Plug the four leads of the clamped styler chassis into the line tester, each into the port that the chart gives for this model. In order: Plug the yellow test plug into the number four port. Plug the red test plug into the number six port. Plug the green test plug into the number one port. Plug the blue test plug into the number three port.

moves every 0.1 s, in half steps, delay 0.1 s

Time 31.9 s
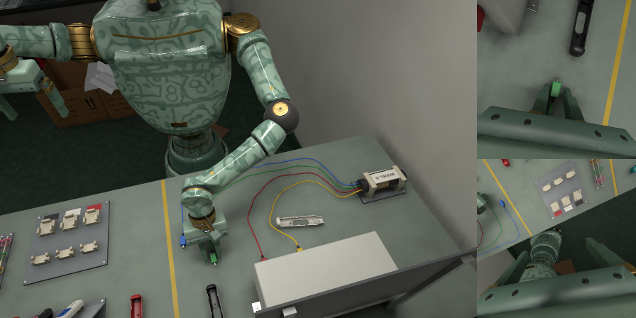C551 R376614374500600501400500497110e318582411 L471705324511591460404500473027e518632389

hold
hold
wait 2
L504478501
L509454502
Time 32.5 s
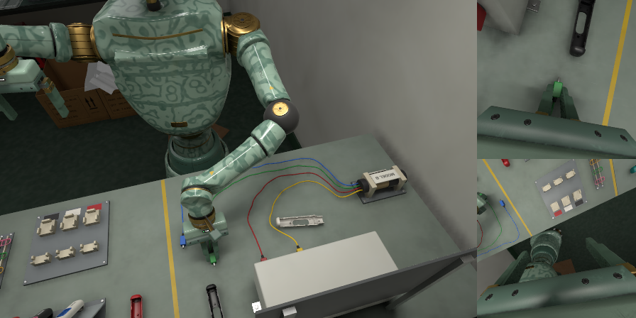C551 R376614374500600501400500497110e318582411 L471705324512591460404500472015e518632388

L517434504
L530426508
L549428510500502500500
L568438514
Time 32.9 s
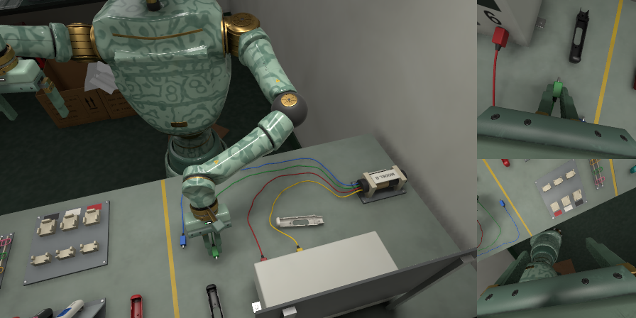C551 R376614374500600501400500497110e318582411 L475693325512591459404500472015e524625389

L587460516
L598480516
L602494517
L600498517e564492550
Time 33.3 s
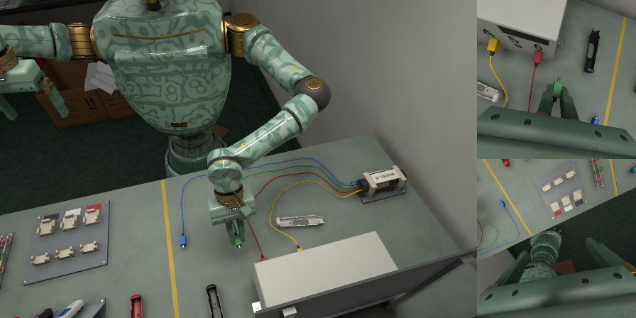C551 R376614374500600501400500497110e318582411 L492684328511591459404500473015e539620397

L600500519500502498500
L600498517
L602498519
L602498519
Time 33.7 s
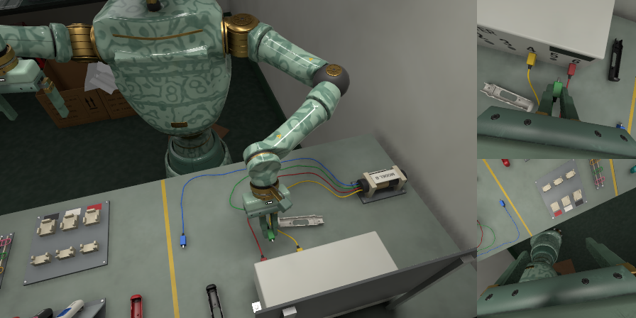C551 R376614374500600501400500497110e318582411 L513684332511591459404500474015e553620409

L600500517
L600500517
L600498517498502500500
L600500517
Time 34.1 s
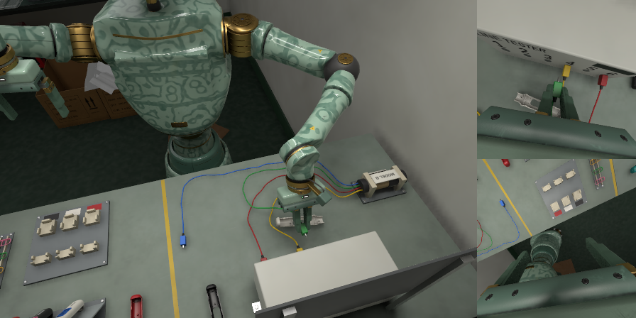C551 R376614374500600501400500497110e318582411 L535684336511591460404500474015e561620421

L600504517
L597508512
L579524505e507500515
L556538496500500498500
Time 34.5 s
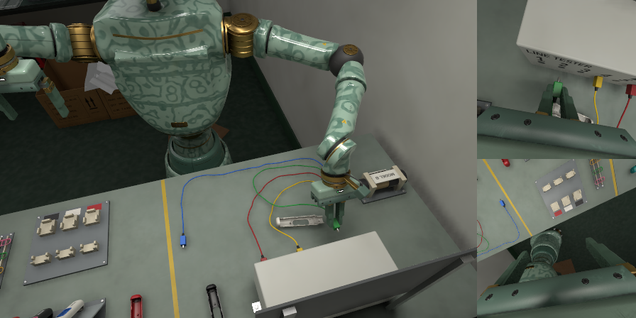C551 R376613374500600501400500497110e318582411 L556685339510591459403499475015e566620431

L533540491
L514536491
L503520495
L500508498
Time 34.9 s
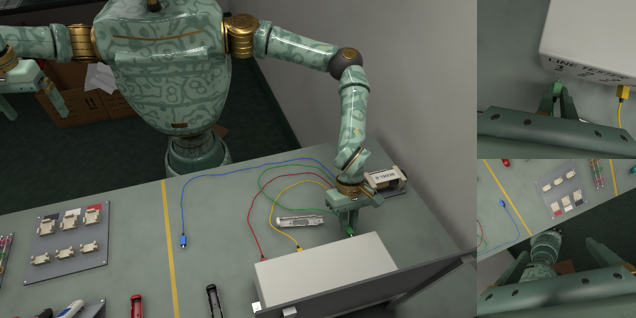C551 R376614374500600501400500497110e319582411 L565693338511591459403500475015e566622429

hold
L500500500
hold
hold
L502504498
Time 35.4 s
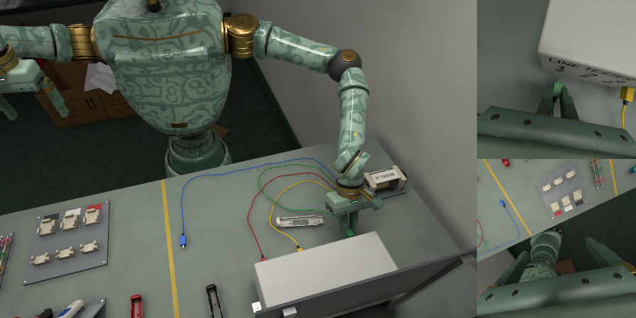C551 R376614374500600501400500497110e319582411 L565694338511591459403500475015e565622429

L507508492
L506506490
L506502490
L503498487
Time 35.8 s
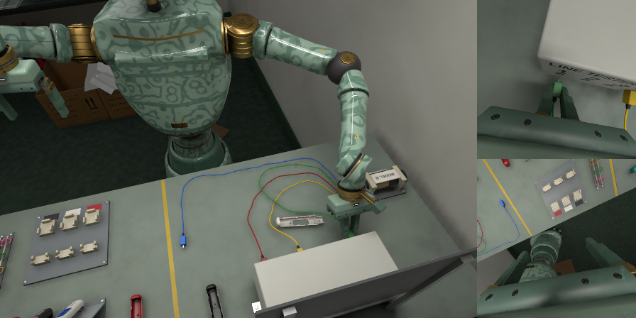C551 R376614374500600501400500497110e319582411 L566696336511591459403500475015e565623427

L504498483
L504498481
L507502476498500500500
L509502474
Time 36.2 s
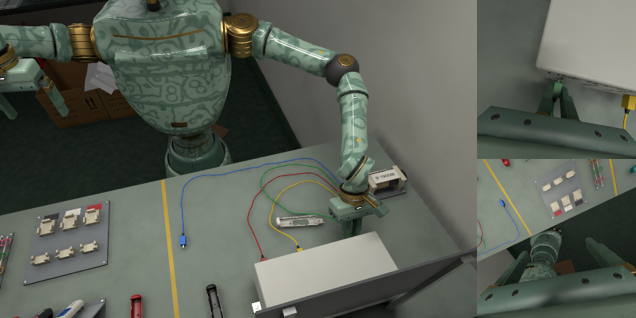C551 R376613375500600500400500497110e319582411 L567695334511591460403500475015e563624424

L510502469
L508502472
L507502478
L505502485
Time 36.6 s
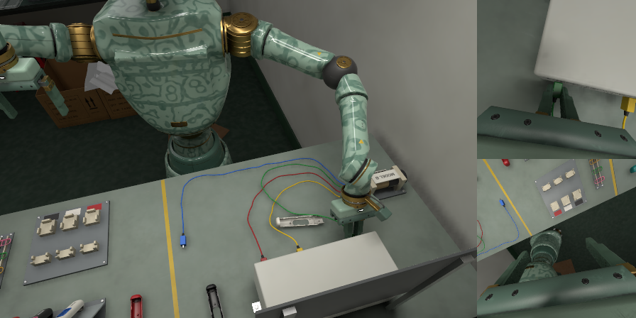C551 R376613375500600500400500497110e319582411 L567695333510592461403500476015e562624422

L503502493
L502502498
L500502498
L500502498
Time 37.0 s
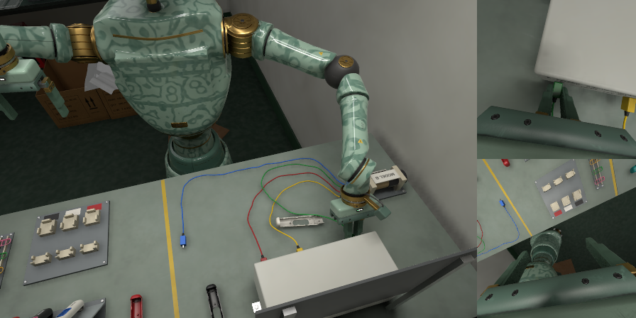C551 R376613375500600501400500497110e319582411 L567695333510591460403500475015e563624423

hold
hold
L498500500
L497500505
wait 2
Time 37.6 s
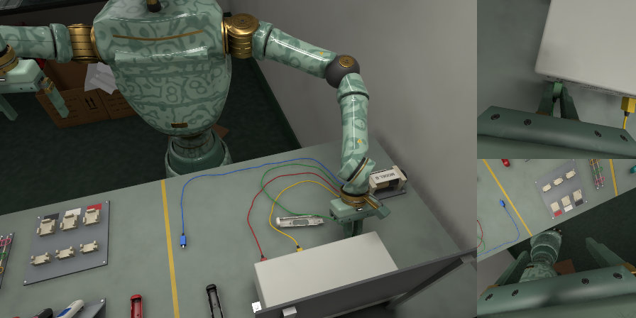C551 R376614374500600501400500497110e319582411 L567695333511590459403500475015e563624424

hold
L497500505500500502512
hold
hold
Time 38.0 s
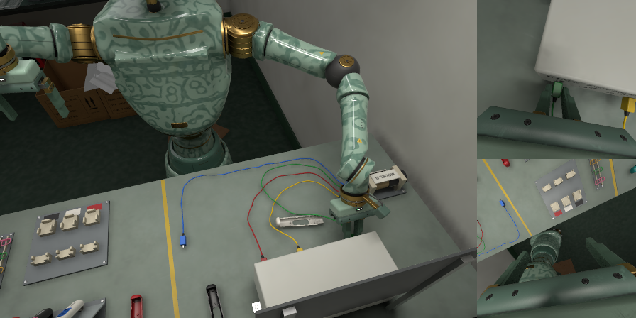C551 R376614374500600501400500497110e319582411 L567696333510590459403500475027e563624424

hold
hold
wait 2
L498480511
L490462521
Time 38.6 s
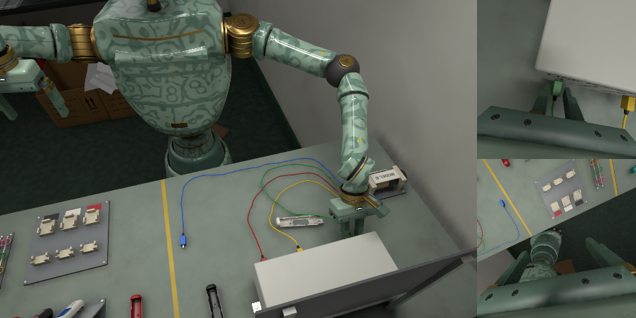C551 R376613374500600501400500497110e319582411 L567695333510590459403499475027e563624425

L467454528
L440458527
L416476518502500500500
L398492510502502500500e492492481
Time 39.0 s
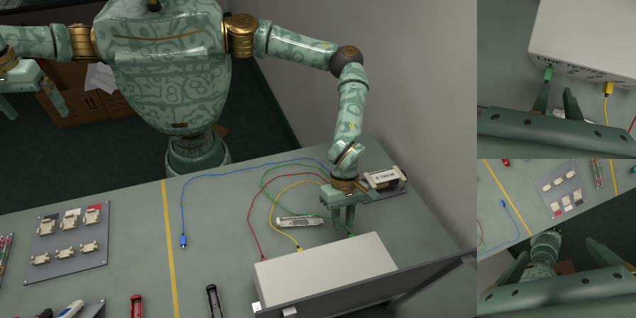C551 R376613375500600501400500497110e319582411 L558686338510590458403499475027e566620430

L389502506e485494468
L389502506500502500500
L391502505502504500500
L392502503
